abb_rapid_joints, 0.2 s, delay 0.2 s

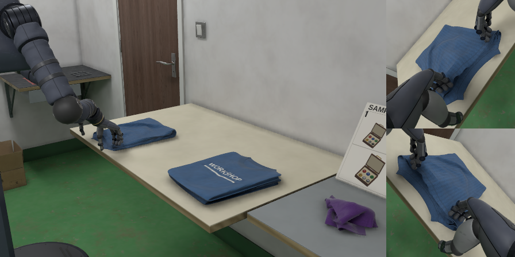R joints 11 36 -64 106 -4 -53 54, 379 -96 830, 1 0 -100, 94 35 1, 59, tips 15 10 125, 21 84 125, 4 83 125, -13 84 122, -27 86 110. L joints 21 41 -77 107 -5 -53 67, 376 106 832, 0 -1 -100, -94 33 -1, 59, tips 15 -10 125, 21 -83 125, 4 -84 125, -13 -84 121, -27 -86 109. Torso joints 873. Base. Camera -247 -1760 1489, 51 80 -32, 84 -54 -2
T_ROB_R: MoveAbsJ [11.5,36.3,-64.2,106.1,-4.0,-52.5,53.7], vmax, fine, tool0;
T_ROB_R: g_MoveTo 58.5;
T_ROB_R: Set_thumb [15.3,9.8,124.7];
T_ROB_R: Set_index [21.1,83.5,125.0];
T_ROB_R: Set_middle [4.0,83.2,125.3];
T_ROB_R: Set_ring [-12.6,84.0,122.0];
T_ROB_R: Set_little [-27.3,86.1,109.5];
T_ROB_L: MoveAbsJ [21.4,40.8,-77.5,107.4,-4.8,-53.5,67.1], vmax, fine, tool0;
T_ROB_L: g_MoveTo 58.6;
T_ROB_L: Set_thumb [15.3,-9.9,124.6];
T_ROB_L: Set_index [20.7,-83.4,125.5];
T_ROB_L: Set_middle [4.2,-83.6,125.3];
T_ROB_L: Set_ring [-12.9,-84.2,121.3];
T_ROB_L: Set_little [-27.4,-85.8,109.0];
Set_torso [872.9];
Set_base [0.0,0.0,0.0];

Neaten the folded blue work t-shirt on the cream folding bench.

T_ROB_R: MoveAbsJ [10.8,36.7,-64.1,107.0,-4.6,-52.9,54.0], vmax, fine, tool0;
T_ROB_R: g_MoveTo 58.4;
T_ROB_R: Set_thumb [15.3,10.1,124.7];
T_ROB_R: Set_index [21.0,84.0,125.3];
T_ROB_R: Set_middle [3.9,82.6,125.4];
T_ROB_R: Set_ring [-12.5,84.1,122.0];
T_ROB_R: Set_little [-27.2,86.1,109.5];
T_ROB_L: MoveAbsJ [20.8,41.1,-77.4,108.1,-5.5,-53.8,67.3], vmax, fine, tool0;
T_ROB_L: g_MoveTo 58.9;
T_ROB_L: Set_thumb [15.3,-9.3,124.2];
T_ROB_L: Set_index [20.6,-83.7,125.6];
T_ROB_L: Set_middle [4.1,-83.9,124.9];
T_ROB_L: Set_little [-27.5,-85.5,109.1];
Set_base [0.1,0.0,0.0];
